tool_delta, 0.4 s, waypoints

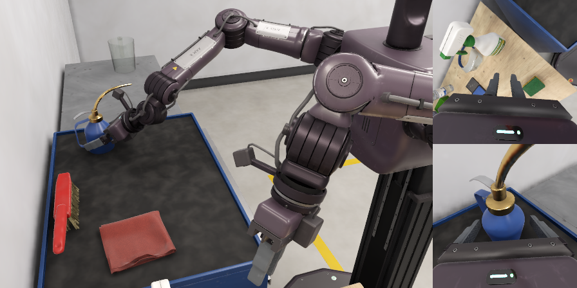R -354 607 991, -83 50 23, 26 -1 96, 110. L 65 456 371, -29 94 -17, 58 32 75, 25. Camera 648, 0 54 84, 100 1 0

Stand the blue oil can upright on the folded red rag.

R500499500500501500450 L500500500
